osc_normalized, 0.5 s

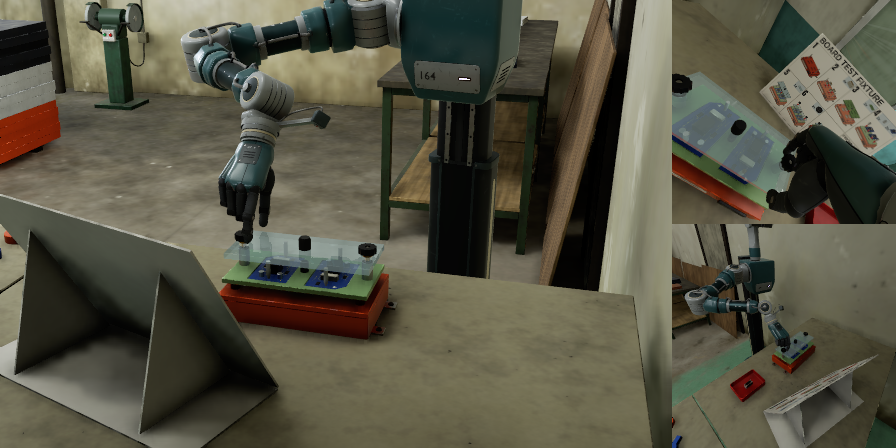R 557 -146 129, 0 -2 -100, 98 20 0, 35, tips 15 14 124, 15 85 126, 6 43 74, -10 41 66, -21 40 59. Base. Camera 1604 542 624, -83 -43 -37, -46 89 0

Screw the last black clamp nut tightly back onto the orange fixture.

[0.018, -0.075, -0.001, 0.000, 0.000, 0.000, 0.56, 0.000, 0.000, 0.000, 0.004, -0.040, -0.006, 0.000, 0.000, 0.000, 0.000, 0.000, 0.000, 0.000, 0.000, 0.000, 0.000, 0.000, 0.000]
